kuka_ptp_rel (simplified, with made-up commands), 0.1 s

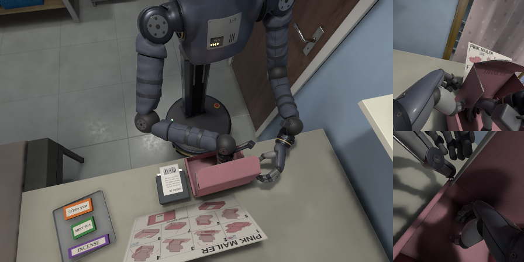R joints 36 25 -54 97 22 -85 58, 522 -107 840, -20 3 -98, 97 -12 -20, 35, tips 15 19 125, 20 66 124, 4 72 124, -13 75 122, -27 77 109. L joints 20 13 -24 92 61 -43 23, 571 -18 960, -1 -87 -49, -98 10 -15, 30, tips 14 -27 123, 20 -70 124, 4 -75 125, -13 -76 121, -28 -78 109. Torso joints 759. Base. Camera 634 -320 1739, -35 17 -92, 36 93 4

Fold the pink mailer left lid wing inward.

R: GRIP(46.8)
R: SET_index({index_x 0.7, index_y 1.2, index_z 0.0})
L: PTP_REL {A1 0.61, A2 0.05, A3 -1.05, A4 -0.38, A5 -0.80, A6 0.64, A7 1.65}
L: GRIP(40.6)
